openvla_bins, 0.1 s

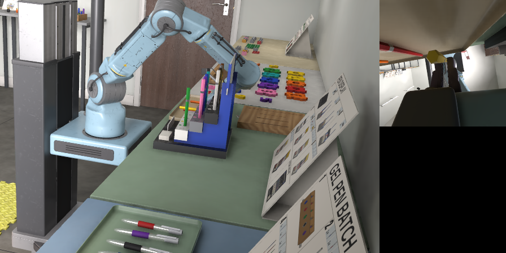R 39 -68 1631, -77 54 34, -20 30 -93, 8. Base. Camera 494, 9 -94 -31

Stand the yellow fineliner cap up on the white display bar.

127 114 121 128 130 123 1 128 128 128
